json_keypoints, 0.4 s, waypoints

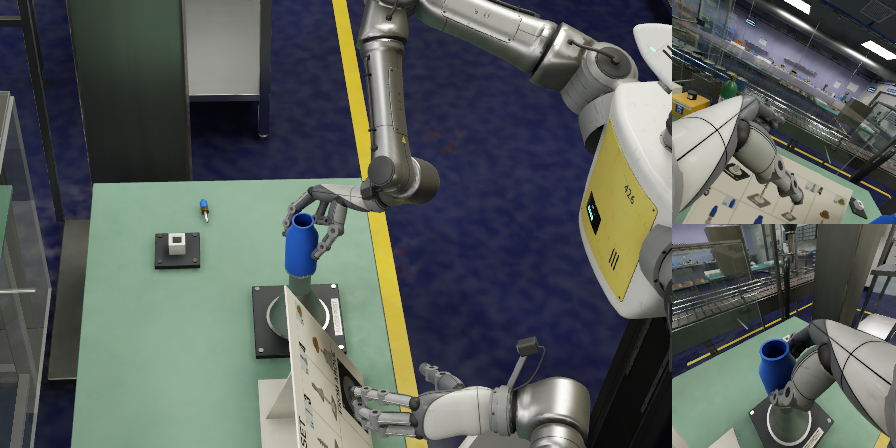R 602 -160 224, 53 34 -77, 53 -85 0, 50, tips 13 15 134, 26 81 135, 7 81 135, -11 46 60. L 536 277 395, 46 -77 -44, -88 -46 -12, 104, tips 9 10 133, 25 -112 135, 6 -113 135, -11 -113 131. Base. Camera 817 1113 1595, -15 -68 -72, -99 14 7
{"right": {"points": [538.0, -200.7, 316.6, 583.3, -130.0, 223.9, 620.9, -189.6, 223.6], "thumb": [12.7, 14.6, 134.0], "index": [25.8, 81.3, 135.4], "middle": [7.0, 81.3, 135.4], "ring": [-10.7, 46.3, 60.0]}, "left": {"points": [479.9, 369.3, 447.8, 481.2, 248.4, 387.8, 589.9, 305.6, 402.3], "thumb": [8.8, 9.9, 133.1], "index": [24.9, -112.5, 134.8], "middle": [6.5, -112.5, 135.3], "ring": [-11.4, -113.2, 131.3]}, "base": [0.0, 0.0, 0.000]}

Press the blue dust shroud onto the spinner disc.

{"right": {"points": [536.9, -200.3, 315.6, 582.4, -129.4, 222.8, 620.3, -190.6, 222.6], "thumb": [12.7, 13.4, 134.0], "index": [25.9, 82.4, 135.4], "middle": [7.0, 82.4, 135.5], "ring": [-10.6, 46.0, 60.1]}, "left": {"points": [479.5, 369.2, 447.6, 480.9, 248.3, 387.5, 589.5, 305.6, 402.1]}}
